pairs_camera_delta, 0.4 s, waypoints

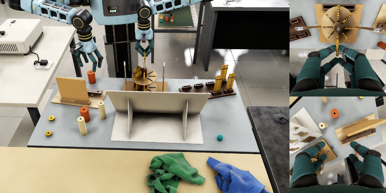R -251 -146 1231, 2 75 66, -84 -34 42, 59, tips 19 -38 131, 19 38 131, -19 38 131, -19 -38 131. L 0 -224 1349, 3 75 66, -100 -1 5, 0, tips 19 7 130, 19 -9 131, -19 -4 130, -19 5 130. Base. Camera 1754, -1 -76 -65

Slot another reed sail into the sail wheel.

R: position x=+0 y=+0 z=+0 grip=+1 thumb thumb_x=+0 thumb_y=-1 thumb_z=+0 index index_x=+0 index_y=+0 index_z=+0 middle middle_x=+0 middle_y=+0 middle_z=+0 ring ring_x=+0 ring_y=+0 ring_z=+0 | L: position x=+1 y=+41 z=+35 rotation rx=-0.1 ry=+0.0 rz=+0.0 grip=+1 thumb thumb_x=+0 thumb_y=-20 thumb_z=-11 index index_x=+0 index_y=+33 index_z=-23 middle middle_x=+0 middle_y=+28 middle_z=-21 ring ring_x=+0 ring_y=-30 ring_z=-21 | base forward=+0 left=+0 turn_left=+0.0
